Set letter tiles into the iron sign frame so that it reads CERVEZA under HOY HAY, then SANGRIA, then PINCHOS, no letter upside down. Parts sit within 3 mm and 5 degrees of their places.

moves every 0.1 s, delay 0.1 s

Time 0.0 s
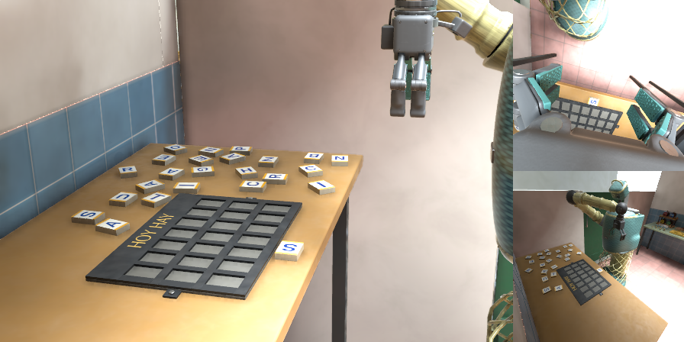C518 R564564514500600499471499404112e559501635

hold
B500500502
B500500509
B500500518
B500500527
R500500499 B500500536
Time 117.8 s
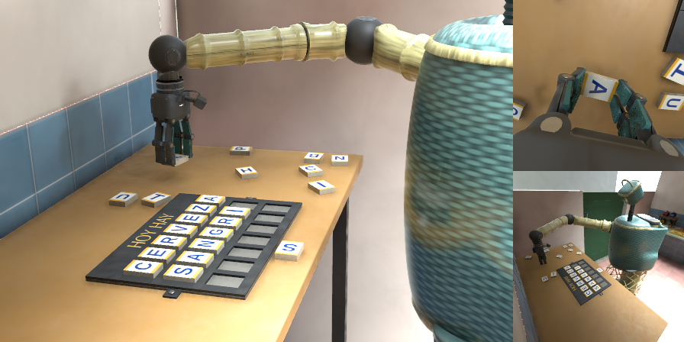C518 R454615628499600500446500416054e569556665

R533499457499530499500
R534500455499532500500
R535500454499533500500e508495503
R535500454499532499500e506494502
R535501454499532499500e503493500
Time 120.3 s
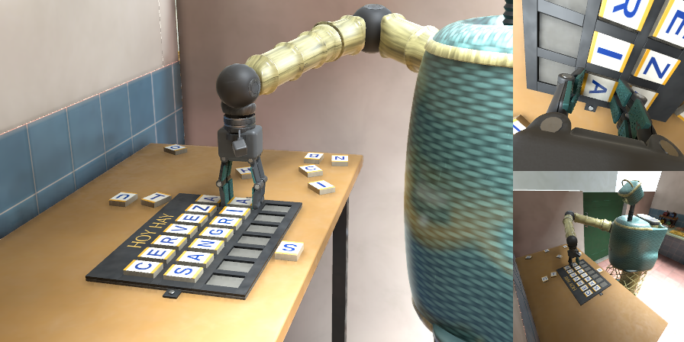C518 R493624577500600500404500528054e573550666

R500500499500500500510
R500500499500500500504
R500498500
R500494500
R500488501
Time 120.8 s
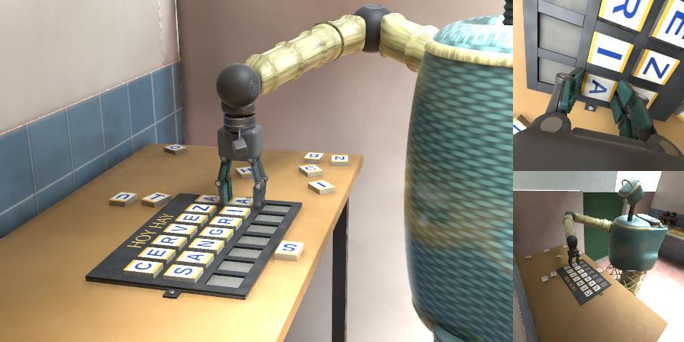C518 R493624577500600500404500528058e573550666

R500483503
R500481512
R500482524500499500500
R499487539500498500509e526500512
R498493553500498500500e532507515
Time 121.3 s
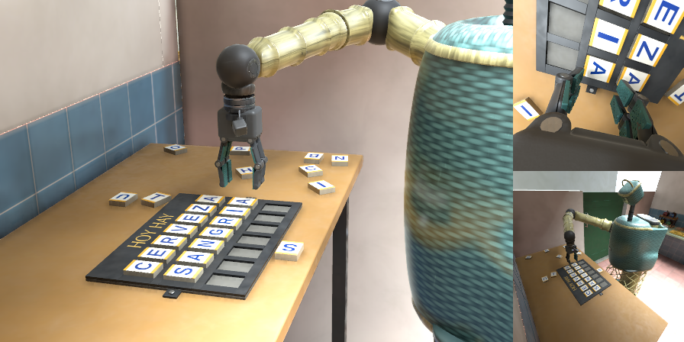C518 R493614587500600500404500526058e581546669

R498498562500498500500
R499499566500498500500
R498499568501498500500
R498500569501497500500e530508510
R498500569e528509509
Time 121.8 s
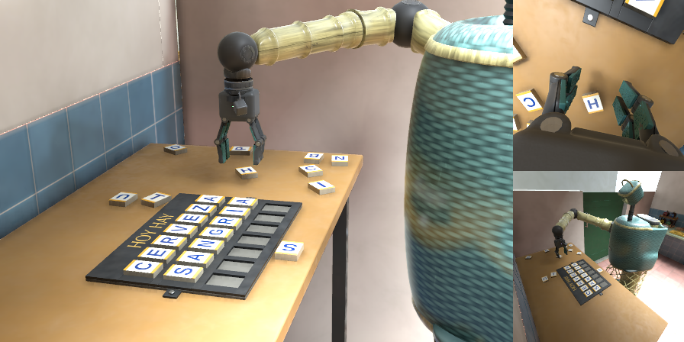C518 R492614619500600499403500523067e597549675

R498500569501498500500e524507507
R498500568501497500500e519505505
R498501568e516505504
R498503565501498500500e512506503
R498506560501498501500
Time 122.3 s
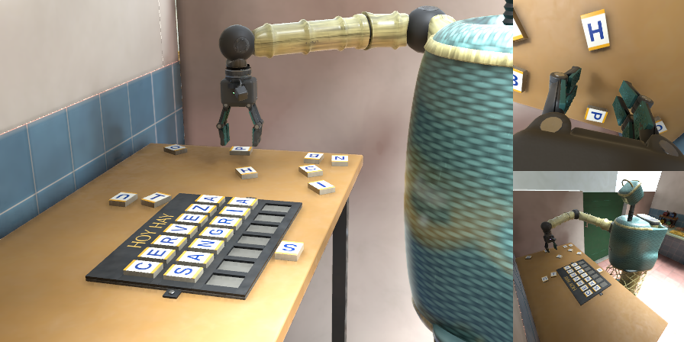C518 R491614657501600499402501518067e609553679

R498508548501498501500
R498510536
R498510523
R498507512
R499504504
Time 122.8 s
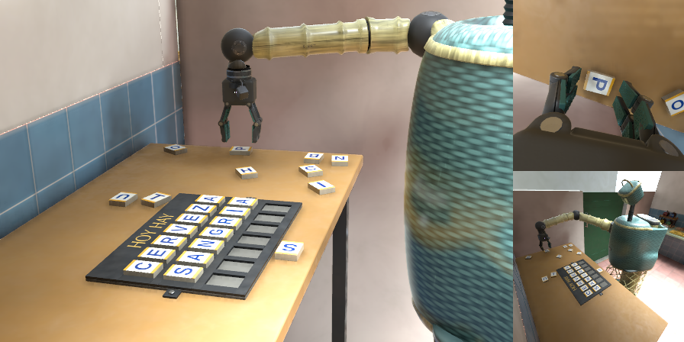C518 R490619678500600499401500516067e611557680

hold
hold
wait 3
R500499499
R500499498
hold
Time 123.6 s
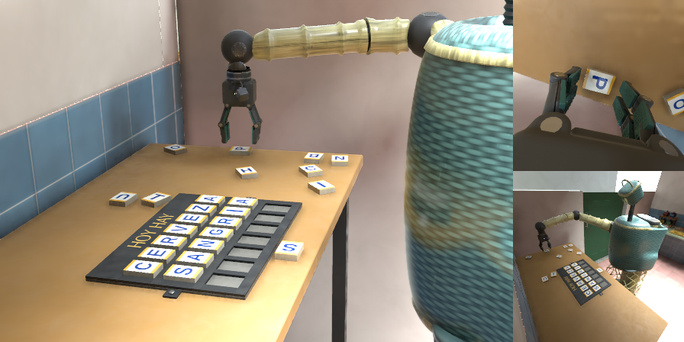C518 R490620679500600500401500516067e611557680

hold
hold
R499504500500499500500
R499508500
R500512500
R500513500
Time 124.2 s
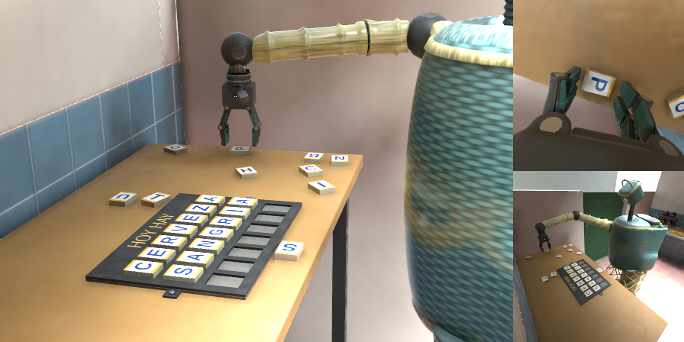C518 R490622679500600500401500515067e611558680

R500510500
R500505499500500500481
R500501499
hold
hold
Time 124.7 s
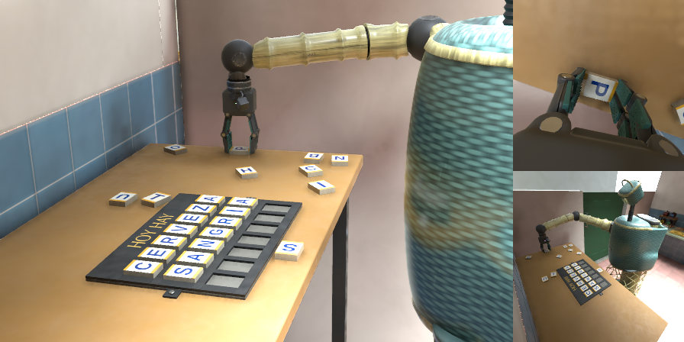C518 R490626679500600500401500515054e611559680

hold
R500495500
R500489499
R500482496
R500477492e498492499
R499477481e499493499
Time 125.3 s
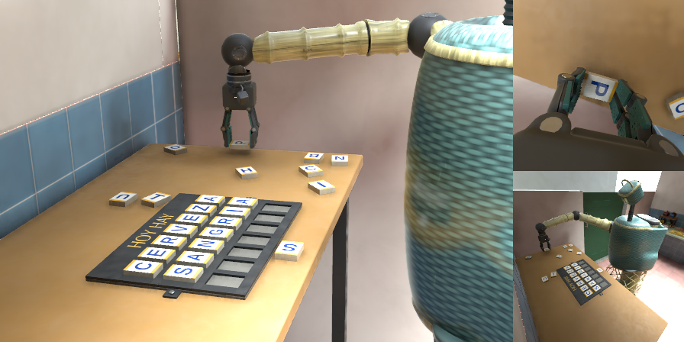C518 R490620678500600500401500515054e611557680

R499481469
R499488455500501499500
R499494443500502499500
R499499436
R499500433500501500500e483497496
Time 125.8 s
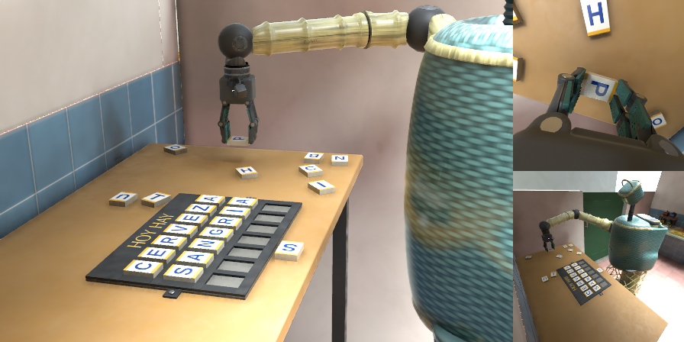C518 R490613652500600501401500517054e607552678

R499500433499501500500e480497495
R498500433499501500500e477496494
R498500433499501500500e473495492
R499501432499501500500e470494490
R499500433499502500500e467494488
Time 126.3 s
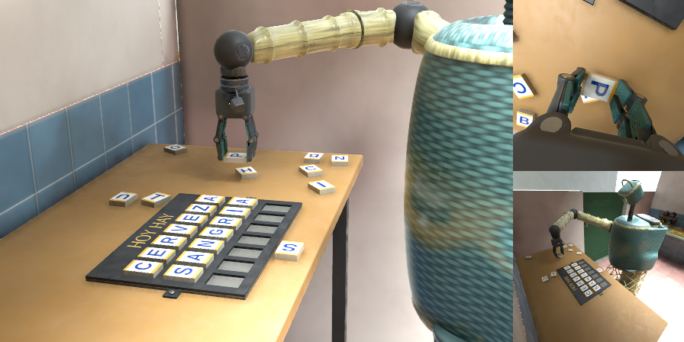C518 R489613619500600501402500519054e597550676

R499500433e464494486
R499500433499501499500e462493484
R498500433e459494481
R498500433500501500500e457494478
R498500433500502500500
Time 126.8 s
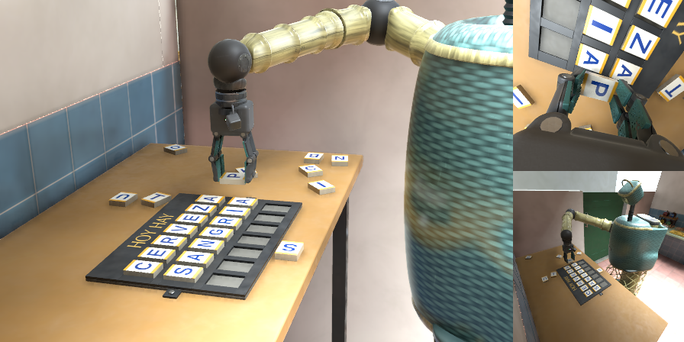C518 R489613583500600500402500521054e577546667

R498500434
R499500434499501500500
R499500433e456495466
R498500434499501501500e456498463
R498501434500502500500e456496459
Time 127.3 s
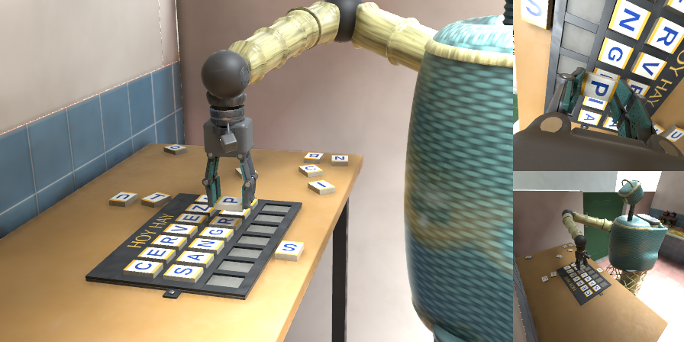C518 R488613546500600501403500524054e553541650

R498500434e457495455
R499501434499501500500
R499502435499501501500
R499504440499501501500
R498507446
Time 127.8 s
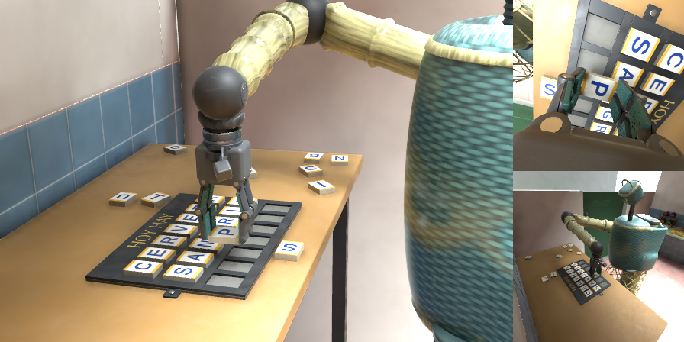C518 R488614510500600501403500526054e530539625

R498510459500501500500
R499510472
R500508484
R500505493
R499502498
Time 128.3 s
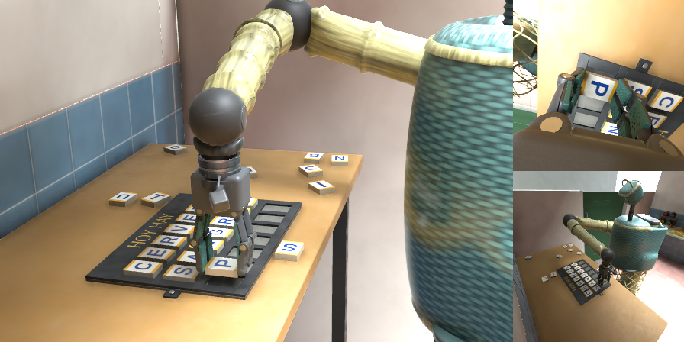C518 R488619493500600501404500527054e519540607

hold
R500500501
hold
hold
hold
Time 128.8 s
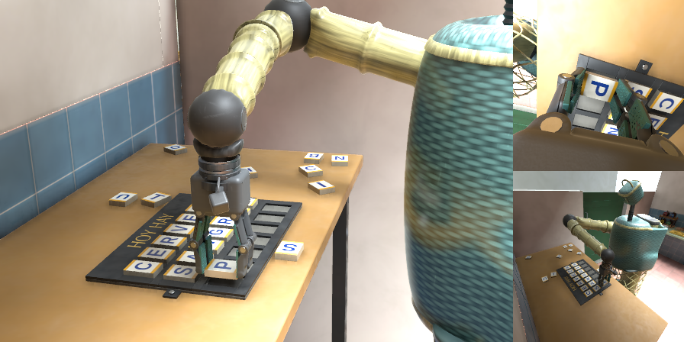C518 R488619493500600500404500527054e519540607

R500500500
R500500501
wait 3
R500503499
R500506499
R500508499e498508501
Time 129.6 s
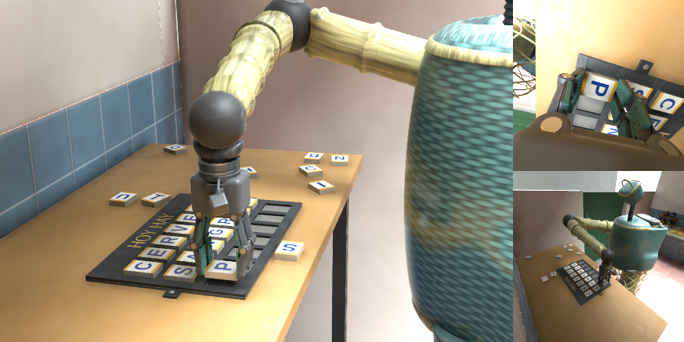C518 R488621493500600501404500527054e519541607

R500507499
R501506499
R501504500
R500502500
hold
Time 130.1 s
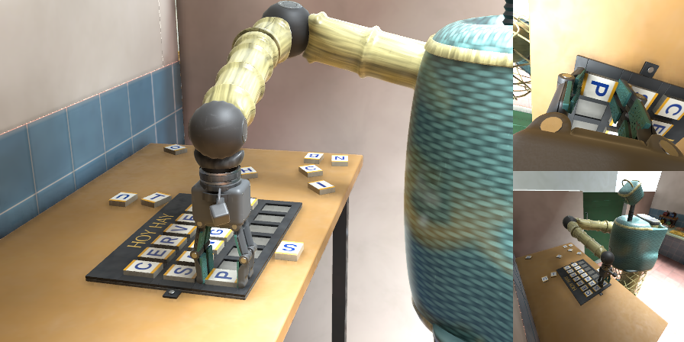C518 R488624493500600500404500527054e518543607

hold
hold
R500500500500500500510
R500500500500500500503
R500498500
R500494500
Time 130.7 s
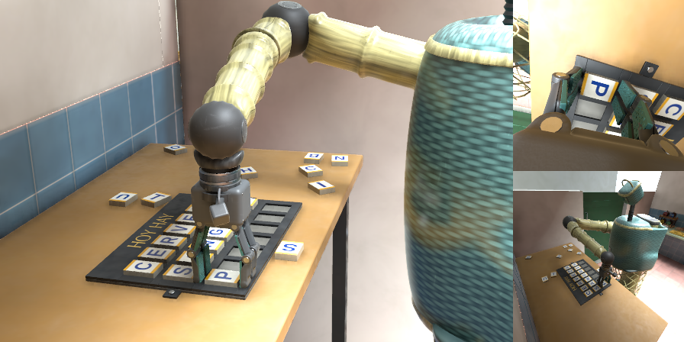C518 R488624493500600500404500527060e518543607

R501488501500501500500
R502482503
R505481510500502500500
R509482520500505500500
R515486532499507500510
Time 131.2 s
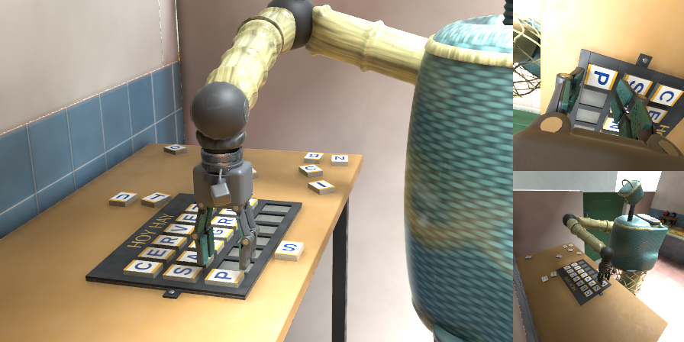C518 R489616496500600500405500530057e521539609

R520493544500510500500
R524498552500512500500e534497548
R525499556500513500500e539499550
R526500557500513499500e544498551
R526500557500513499500e547498548
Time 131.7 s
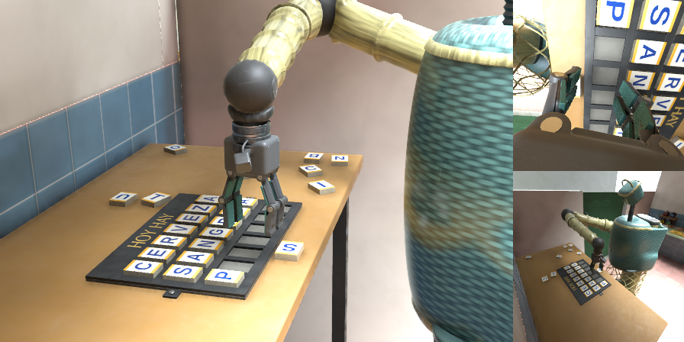C518 R501613522499600500413499549067e537536632

R526500557501513499500e550499546
R526500558501513499500e554501544
R526499558500513499500e559502542
R526499558500513500500e562504539
R526500557501513500500e563503534
